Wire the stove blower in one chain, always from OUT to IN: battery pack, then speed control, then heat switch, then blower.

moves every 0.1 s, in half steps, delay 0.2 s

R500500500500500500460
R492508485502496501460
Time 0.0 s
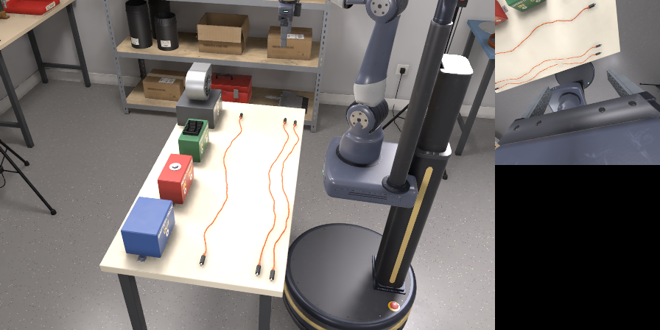C538 R531652620500600500520500598110e597602569

R482520460500488503460
R471530435500480506460
R463540420501476508460
R460544415499474507460
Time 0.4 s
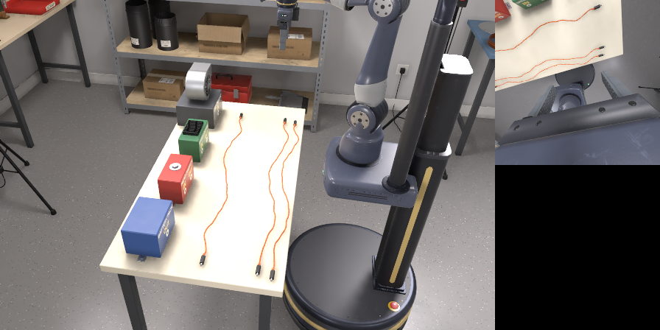C538 R528655614499600500513500599085e599602568

R458544411499472507460
R458544411499472507467
R457546409498472509500
R457546409498472509500
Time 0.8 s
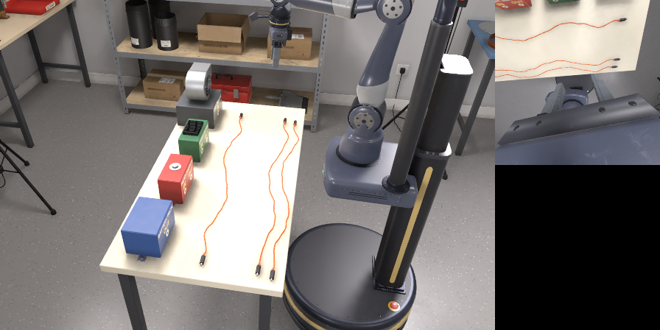C538 R520665594494600500493500600049e603603566

R457546409498472509500
R457546409498472509500
R457546407496472507500
R458546408496472507500
